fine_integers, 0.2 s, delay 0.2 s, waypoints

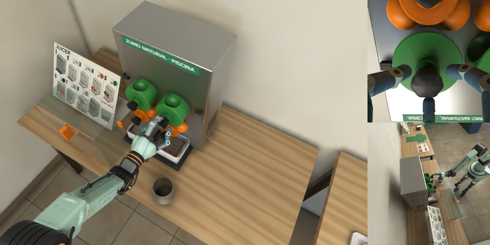R 707 -205 309, 91 -40 0, 35 80 48, 52, tips 0 -34 146, 30 17 147, -29 17 147. Base. Camera 229 -330 1095, 53 5 -84, 12 -99 2
70750,-20518,30892,6983,14063,714,5204,0,-3380,14636,2958,1691,14674,-2947,1731,14670,0,0,0

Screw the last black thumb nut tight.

70714,-20582,30905,6908,14052,855,2913,0,-2280,14636,1858,1091,14674,-1948,1131,14670,28,31,-1
